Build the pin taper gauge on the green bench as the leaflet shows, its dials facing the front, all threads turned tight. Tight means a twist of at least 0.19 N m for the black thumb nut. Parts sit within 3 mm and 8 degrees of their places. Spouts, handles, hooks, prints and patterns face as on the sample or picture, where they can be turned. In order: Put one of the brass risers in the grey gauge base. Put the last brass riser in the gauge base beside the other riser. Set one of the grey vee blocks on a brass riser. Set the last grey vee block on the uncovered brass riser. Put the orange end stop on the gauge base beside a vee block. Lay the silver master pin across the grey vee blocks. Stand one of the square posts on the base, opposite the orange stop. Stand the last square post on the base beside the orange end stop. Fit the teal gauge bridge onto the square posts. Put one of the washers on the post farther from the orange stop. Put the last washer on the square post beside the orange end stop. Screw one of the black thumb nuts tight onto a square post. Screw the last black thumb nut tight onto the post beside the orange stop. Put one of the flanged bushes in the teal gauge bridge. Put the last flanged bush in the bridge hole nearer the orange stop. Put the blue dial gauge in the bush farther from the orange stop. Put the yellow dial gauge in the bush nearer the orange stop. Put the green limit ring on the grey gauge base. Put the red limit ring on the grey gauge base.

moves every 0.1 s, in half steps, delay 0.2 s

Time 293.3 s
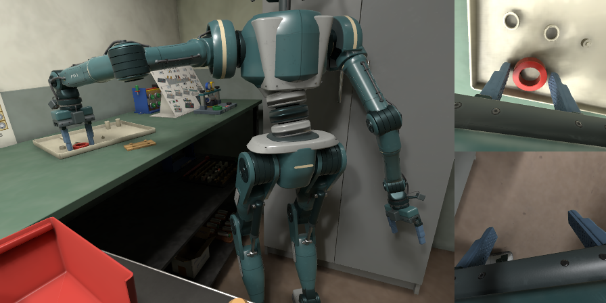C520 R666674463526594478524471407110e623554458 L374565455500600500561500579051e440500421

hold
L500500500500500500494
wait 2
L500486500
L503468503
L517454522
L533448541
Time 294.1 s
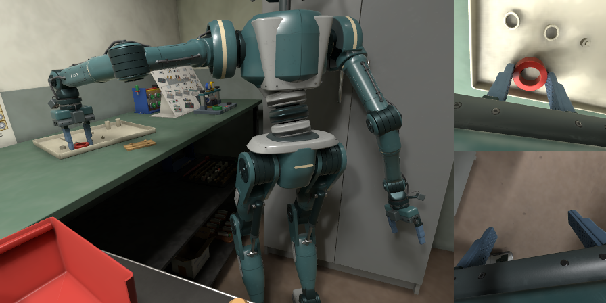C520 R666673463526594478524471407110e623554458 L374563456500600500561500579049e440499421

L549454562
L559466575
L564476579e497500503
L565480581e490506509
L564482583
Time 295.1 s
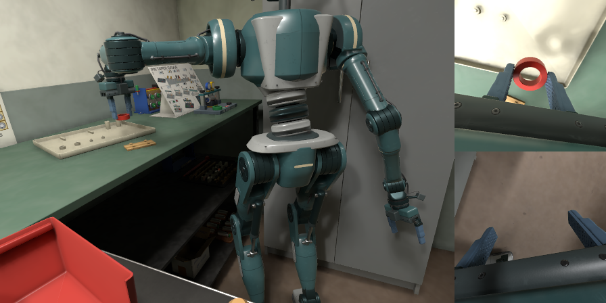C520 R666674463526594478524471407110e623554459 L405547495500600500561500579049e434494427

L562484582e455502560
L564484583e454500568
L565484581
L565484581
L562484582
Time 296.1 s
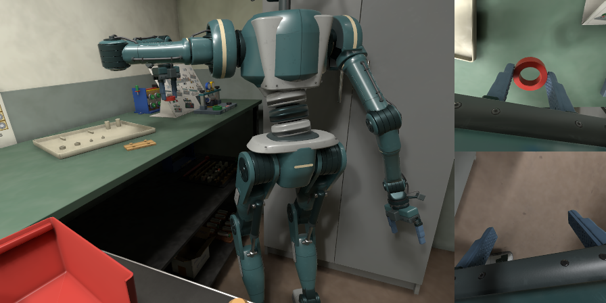C520 R666674463526594478524471407110e623554458 L440539541500600499561500579049e413493472

L564484583
L562482582
L565484581
L565484581
L564484583
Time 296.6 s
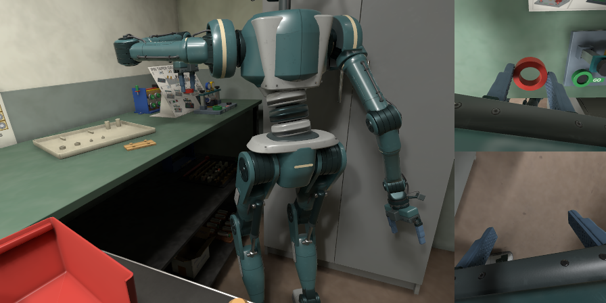C520 R666674463526594478524471407110e623554458 L456535562501600499561500579049e416490503

L564482583
L564482583
L565484581
L565484581e563482574
L564488583
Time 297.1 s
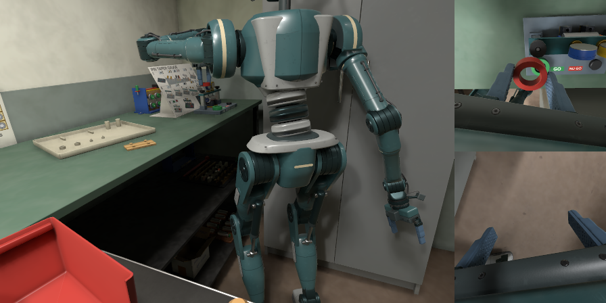C520 R666673463526594478524471407110e623554458 L475530586501600499561500579049e430488528

L562498582
L560516582
L553542572
L545564561
L532584545
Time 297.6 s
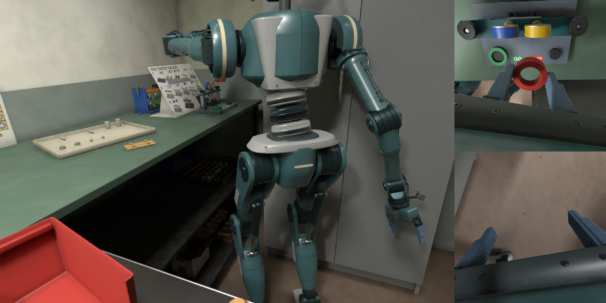C520 R666674463526594478524471407110e623554458 L491532607501600499561500579049e451487546

L519594529e528540515
L509588514e515536506
L502568507
L499542502
L498520499
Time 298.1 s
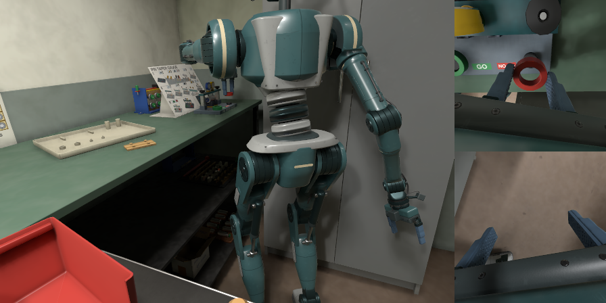C520 R666673463526594478524471407110e623554459 L498555615500600499561500579049e460497551

hold
hold
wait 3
L498502499501500498500
L498504499
L498508499
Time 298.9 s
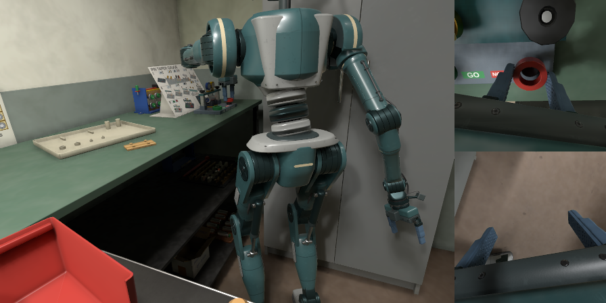C520 R666674463526594478524471407110e623554459 L497558615501600500561500579049e459498551

L500510500
L500510500
L502510501
L500512500
L500510500
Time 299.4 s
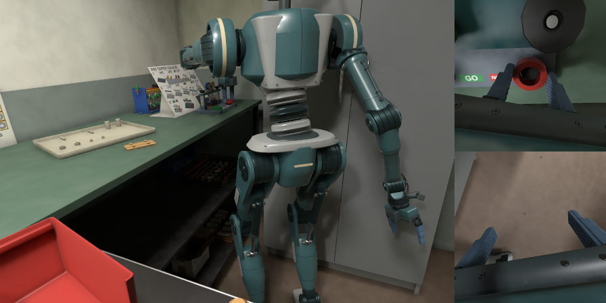C520 R666673463526594478524471407110e623554459 L497560615501600500561499579049e459500551

hold
hold
L500500500500500500510
L500500500500500500508
hold
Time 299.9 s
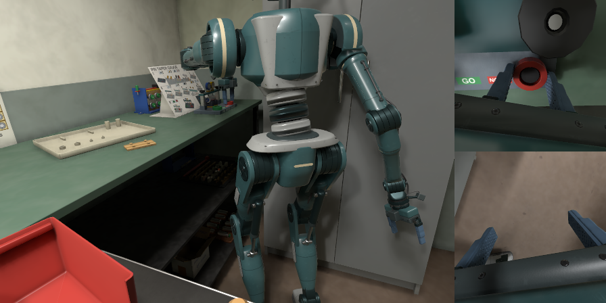C520 R666674463526594478524471407110e623554459 L497562615501600500561499579049e459501550

hold
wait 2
L500484500
L499466497
L494444487
L484428475500504500540
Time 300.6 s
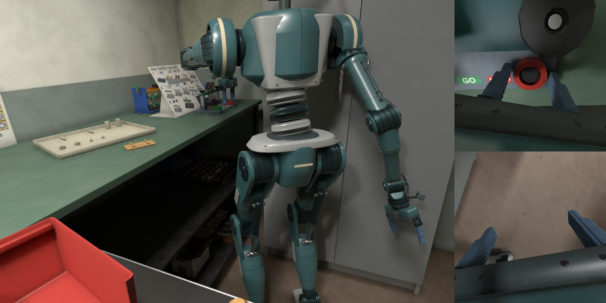C520 R666674463526594478524471407110e623554459 L497560615501600500561499579057e459499550

Re501500498 L471426454500506500540e446460473
L460434437500508500540e432464460
L454444424500510500539e428474453
L452454419498510499500e429478444
L449462416497510501500e432488439
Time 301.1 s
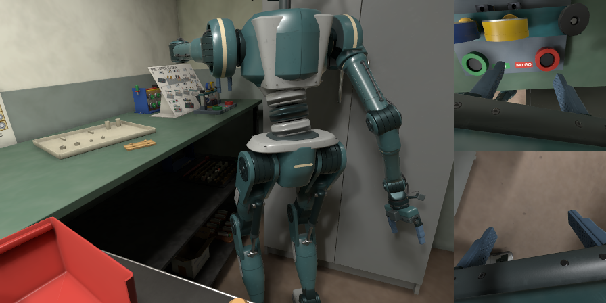C520 R666673463526594478524471407110e623554459 L490542604501600501565499576084e444490542

L445466414497512501500e436488434
L445470414498512499500
L446470412498512499500
L448470413498512499500
L448472413499512502500
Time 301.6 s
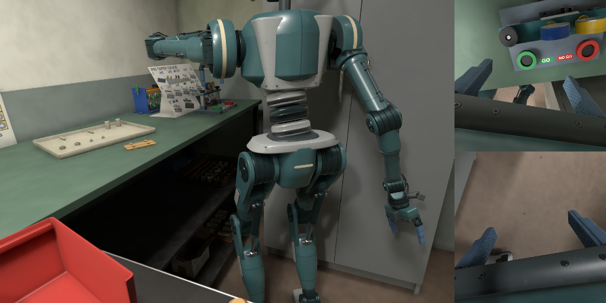C520 R666674463526594478524471407110e623554458 L476531581501600500573499569110e426487522

L446474412499512502500
L446478412498510499500
L451490421498510499500
L459504435498510499500
L474514458
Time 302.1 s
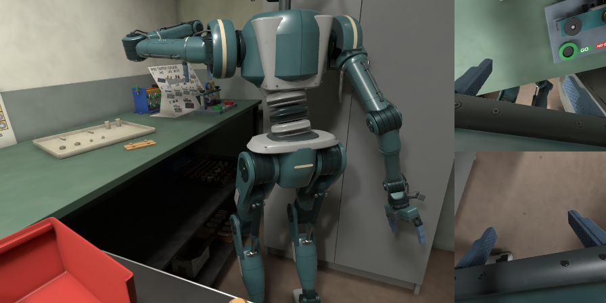C520 R666673463526594478524471407110e623554458 L462524558501600501579499561110e415488498

L488518480497502501500
L496514494
hold
hold
hold
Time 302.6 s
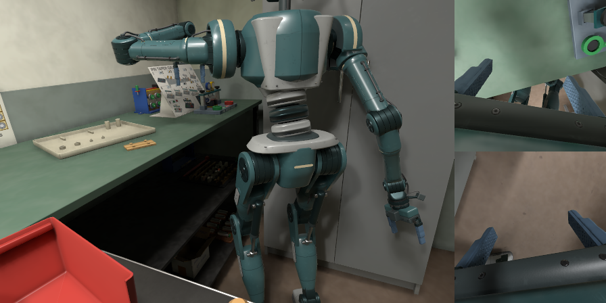C520 R666674463526594478524471407110e623554458 L457527550501600500582500558110e414490491

hold
hold
hold
hold
hold
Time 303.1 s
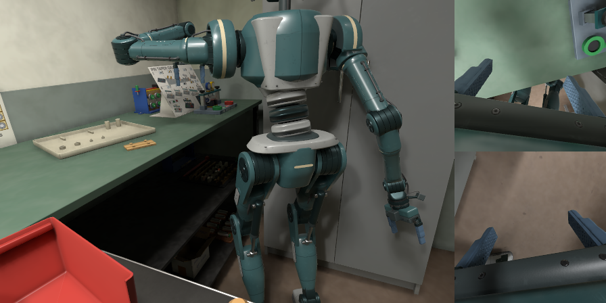C520 R666674463526594478524471407110e623554458 L457527550501600500582500558110e414490491

hold
hold
hold
hold
hold
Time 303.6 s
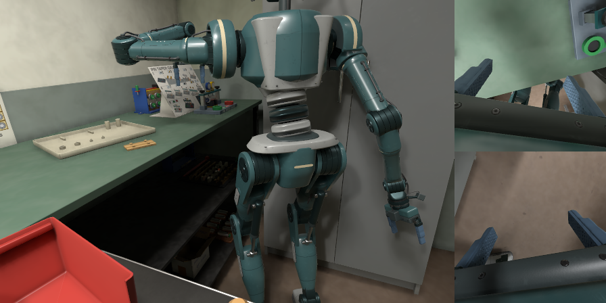C520 R666674463526594478524471407110e623554458 L457527550501600500582500558110e414490491

done
